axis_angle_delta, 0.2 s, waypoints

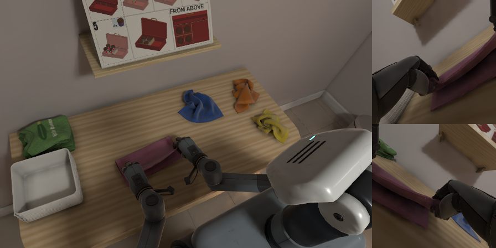R 518 -72 817, 54 7 -84, 83 7 55, 0, tips 15 45 121, 24 56 124, 6 56 124, -13 51 121. L 498 138 817, 55 7 -83, -83 -9 -55, 0, tips 16 -44 121, 24 -57 124, 6 -57 125, -13 -52 121. Base. Camera 66 227 1757, 48 -34 -81, -46 -88 10

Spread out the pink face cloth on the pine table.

right position: -0.6 0.0 -0.9; rotation: 0.08 -1.00 0.01 1.0; thumb: 0.7 2.8 -1.6; index: -0.2 -2.0 -0.9; middle: 0.0 -1.0 -0.5; ring: 0.0 0.0 0.0
left position: -0.8 0.0 -1.0; rotation: 0.10 -1.00 0.00 1.1; thumb: 0.6 -2.8 -1.6; index: -0.2 1.8 -0.8; middle: 0.0 1.2 -0.5; ring: 0.0 0.0 0.0
base: 0.0 0.0 0.0
